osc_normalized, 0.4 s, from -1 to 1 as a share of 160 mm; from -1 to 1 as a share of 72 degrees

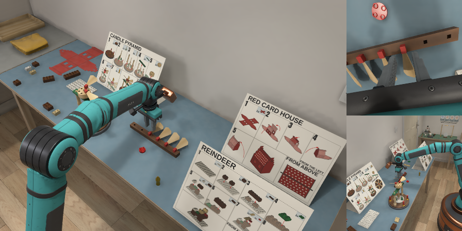R 827 -29 74, 0 0 -100, 30 95 0, 30. Base. Camera -66 -524 1081, 68 29 -68, 40 -91 1

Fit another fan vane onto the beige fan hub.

[-0.001, -0.001, -0.011, 0.000, 0.000, 0.000, 0.45, 0.000, 0.000, 0.000]
